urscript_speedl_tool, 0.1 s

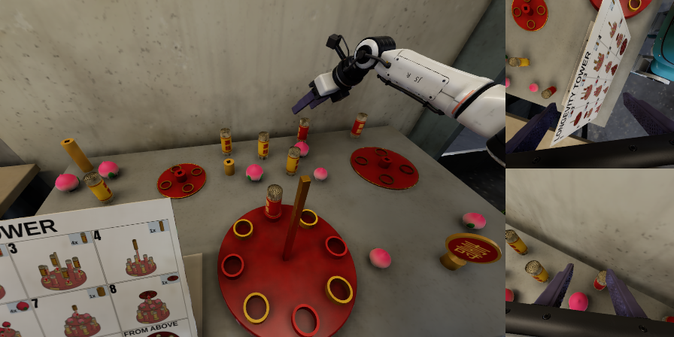R 171 318 634, -34 76 56, 86 1 51, 63. L -344 157 90, 0 100 0, 64 0 -77, 128. Base. Head -10 43. Camera 490, 0 69 73, 100 0 0

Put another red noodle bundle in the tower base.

speedl(in_tool([0.035, 0.123, 0.109, -0.20, 0.12, 0.20]), a=5) # right
rq_move(130) # right
speedl(in_tool([0.000, 0.000, 0.000, 0.00, 0.00, 0.00]), a=5) # left
rq_move(0) # left
set_base([0.000, 0.000, 0.00])
set_head([0.00, 0.00])
